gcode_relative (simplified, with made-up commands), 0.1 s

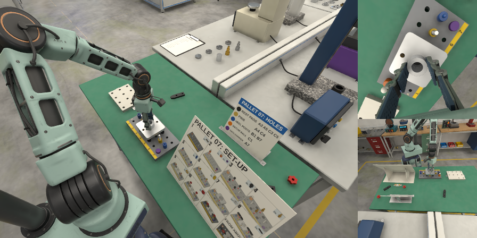R 431 125 958, 0 0 -100, -93 -36 0, 43. Base. Camera 11 -274 1655, 56 31 -77, 47 -88 -2

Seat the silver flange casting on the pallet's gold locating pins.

G91 G1 X-0.8 Y0.4 Z-1.7 A0.0 B0.0 C0.0 S33.7
